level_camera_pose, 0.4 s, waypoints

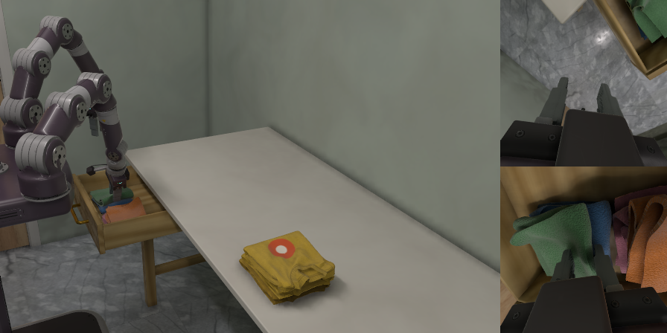R -479 932 1732, -17 94 29, 47 34 -81, 32. L -587 773 1975, -1 100 0, -38 -1 -93, 45. Base. Camera 1648, 1 42 91, 100 -3 0
R380733683483594529547534419032 L353693744499600500462499407045 B500500500

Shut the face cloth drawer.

R381732682483594529547534418042
